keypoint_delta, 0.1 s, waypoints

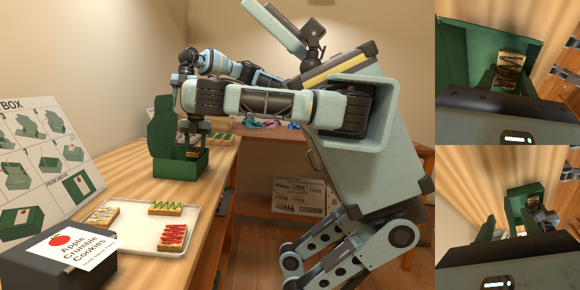R -147 96 1192, -8 94 -32, 98 3 -18, 54. L -73 261 1045, 1 100 0, 99 -1 -17, 47. Base. Camera 326, 1 22 98, 100 -5 0

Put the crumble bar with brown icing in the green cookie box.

R500500500 L501543504495500501504500499 B500500500
